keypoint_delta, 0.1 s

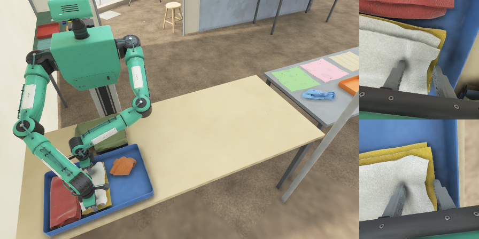R -439 1053 455, -1 100 0, 36 1 -93, 50. L -516 1052 654, 0 100 0, -36 0 93, 50. Base. Camera 1870, -1 72 70, 100 2 0

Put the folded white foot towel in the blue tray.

R499495499503501495500500503 L500496501501500497498501505
